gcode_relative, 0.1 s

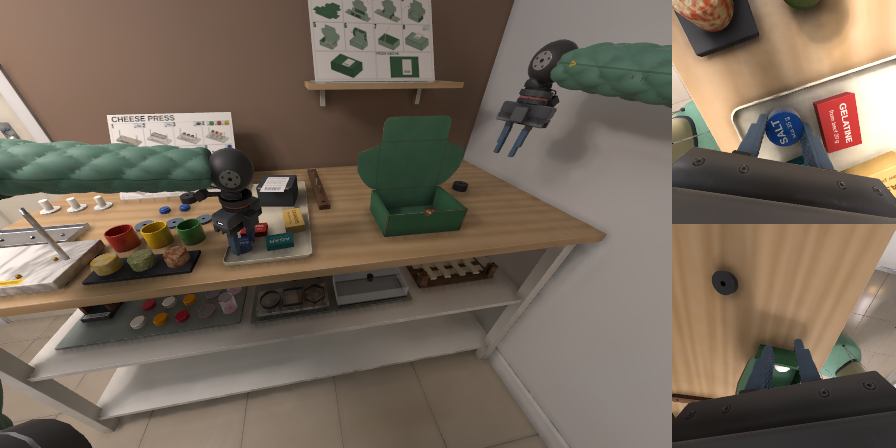R 891 -332 1043, -3 12 -99, -69 -72 -6, 29. L 545 348 860, 2 13 -99, 98 -18 0, 45. Base. Camera 147 19 1237, 81 17 -57, 20 -98 0

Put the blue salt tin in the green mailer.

T2 G91 G1 X0.1 Y0.2 Z8.1 A0.0 B0.0 C0.0 S42.5
